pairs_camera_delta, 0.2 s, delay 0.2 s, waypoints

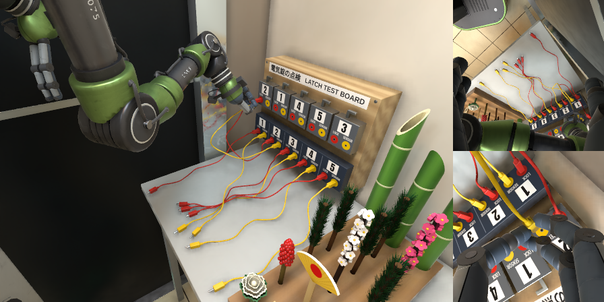R 80 -148 828, 57 27 78, -20 -87 45, 0, tips 0 -6 142, 12 14 147, -12 -4 143. L -344 -167 579, 21 75 62, 21 -66 72, 126, tips 0 75 145, 12 -74 147, -12 -74 147. Base. Camera 1370, 0 -83 -56

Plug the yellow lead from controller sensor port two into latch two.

R: position x=+2 y=+1 z=+1 thumb thumb_x=+0 thumb_y=+9 thumb_z=-4 index index_x=+0 index_y=-17 index_z=-7 middle middle_x=+0 middle_y=-6 middle_z=-2 | L: position x=+0 y=+0 z=+1 | base forward=+0 left=+0 turn_left=+0.0
